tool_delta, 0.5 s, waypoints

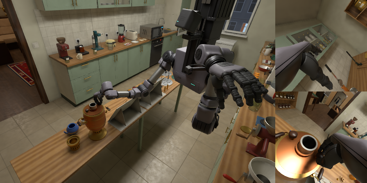R -297 786 983, 0 100 -1, -81 0 59, 18, tips 14 31 124, 22 65 125, 5 64 125, -11 40 63, -27 37 57. L 272 249 327, 17 69 -70, 11 70 71, 96, tips 15 12 123, 26 -105 124, 5 -106 125, -16 -106 122, -40 -102 103. Base. Camera 1117, 2 55 83, 100 -4 0

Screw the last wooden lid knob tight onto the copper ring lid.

R502502500500500601485t502509497i500495499m500495498r500500496l500500497 L500500500500500500500 B500500500
